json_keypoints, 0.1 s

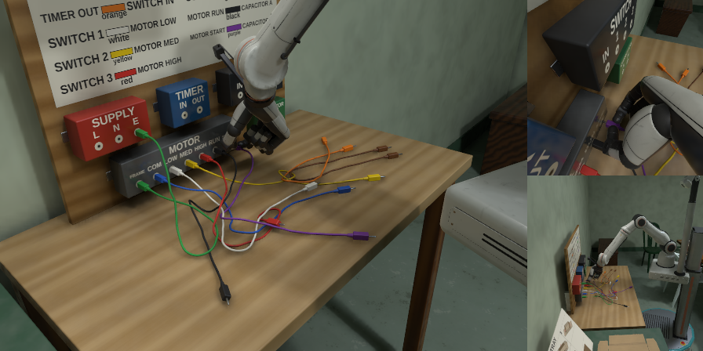R 708 286 46, 34 44 -83, 39 -87 -30, 0, tips 27 51 154, 26 79 156, 9 64 89, -15 62 79, -32 59 72. Base. Camera -189 637 497, 79 -37 -48, -44 -90 -4
{"arm": {"points": [667.3, 233.5, 146.5, 703.8, 294.7, 49.4, 711.6, 277.3, 43.4], "thumb": [27.2, 51.4, 154.3], "index": [26.0, 79.1, 156.1], "middle": [9.4, 64.3, 88.6], "ring": [-14.6, 61.8, 79.2], "little": [-31.6, 59.3, 71.9]}, "base": [0.0, 0.0, 0.000]}

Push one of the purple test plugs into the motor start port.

{"arm": {"points": [668.1, 234.2, 146.7, 704.5, 295.6, 49.7, 712.4, 278.0, 43.6], "thumb": [28.2, 67.5, 146.3], "index": [29.0, 64.1, 147.1], "middle": [9.4, 64.2, 88.7], "ring": [-14.8, 62.1, 79.1], "little": [-30.9, 59.1, 72.0]}, "base": [0.0, 0.1, 0.000]}
